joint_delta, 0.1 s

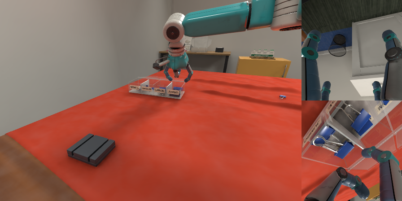R joints 52 78 -51 90 58 -84 91, 516 -567 804, 20 -43 -88, 37 -80 47, 64, tips 0 23 83, 32 0 124, 0 100 105, -31 0 123. L joints 67 70 -46 121 74 -94 24, 476 286 904, 36 4 -93, -74 63 -26, 126, tips 0 73 123, 73 0 123, 0 -73 123, -73 0 123. Torso joints 325. Base. Head -43 22. Camera 147 -63 951, 68 -63 -37, -68 -73 0

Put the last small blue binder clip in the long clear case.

R494528512518517492501501t500500500i500500500m500500501r500500500 Lm500500500 B500500500
